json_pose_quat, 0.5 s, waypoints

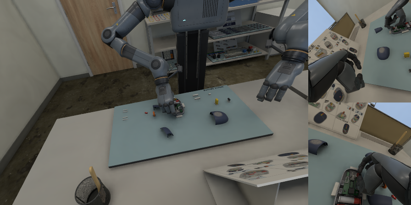R 487 -172 778, 3 23 -97, 99 -11 1, 0, tips 17 33 108, 25 56 109, 6 44 66, -13 42 59. L 559 159 876, 0 0 -100, -70 71 0, 4, tips 18 -32 108, 25 -61 109, 6 -43 74, -13 -40 67. Base. Camera 992 -180 1259, -77 -11 -63, -3 99 -14
{"right": {"position": [0.487, -0.172, 0.778], "rotation": [0.075, -0.738, -0.664, -0.090], "gripper": 0.000, "thumb": [0.017, 0.033, 0.108], "index": [0.025, 0.056, 0.109], "middle": [0.006, 0.044, 0.066], "ring": [-0.013, 0.042, 0.059]}, "left": {"position": [0.559, 0.159, 0.876], "rotation": [0.000, -0.380, 0.925, 0.000], "gripper": 0.004, "thumb": [0.018, -0.032, 0.108], "index": [0.025, -0.061, 0.109], "middle": [0.006, -0.043, 0.074], "ring": [-0.013, -0.040, 0.067]}, "base": [0.000, 0.000, 0.000]}

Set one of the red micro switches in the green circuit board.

{"right": {"position": [0.487, -0.172, 0.777], "gripper": 0.007, "thumb": [0.017, 0.029, 0.108], "index": [0.025, 0.061, 0.109], "middle": [0.006, 0.044, 0.067], "ring": [-0.013, 0.041, 0.060]}, "left": {"thumb": [0.017, -0.032, 0.108], "index": [0.026, -0.061, 0.109], "middle": [0.006, -0.043, 0.075], "ring": [-0.013, -0.041, 0.067]}}
